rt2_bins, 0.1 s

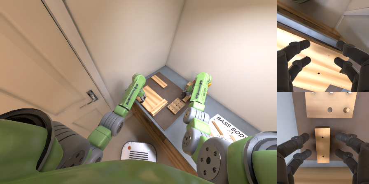R 569 -398 70, 0 0 -100, 69 73 0, 47, tips 18 -32 146, 18 31 146, -18 31 147, -18 -32 147. L 502 44 85, -1 0 -100, 36 93 0, 48, tips 19 32 147, 18 -31 147, -18 -32 147, -18 31 147. Base. Camera 105 5 802, 55 5 -84, 10 -100 0

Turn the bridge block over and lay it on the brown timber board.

0 128 128 123 128 128 128 160 128 128 128 128 128 128 128 128 128 128 128 128 128 128 128 128 128 128 158 128 128 128 128 128 128 128 128 128 128 128 128 128 128 128
